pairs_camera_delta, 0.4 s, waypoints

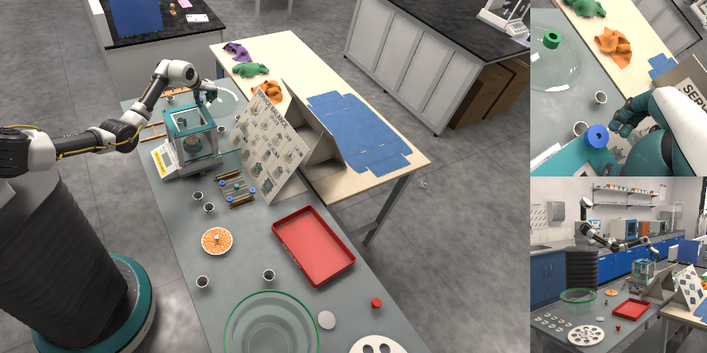R -248 -307 1383, -6 64 76, 62 -57 53, 35, tips 15 22 125, 24 71 126, 6 72 125, -10 40 66, -21 39 60. Base. Camera 1123, 6 -64 -76

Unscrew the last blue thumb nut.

position x=-37 y=-19 z=+12 rotation rx=-0.1 ry=+0.0 rz=-0.1 grip=-1 thumb thumb_x=+0 thumb_y=+1 thumb_z=+0 index index_x=+0 index_y=+0 index_z=+0 middle middle_x=+1 middle_y=+0 middle_z=+1 little little_x=+0 little_y=+0 little_z=+0 | base forward=+0 left=+0 turn_left=+0.0
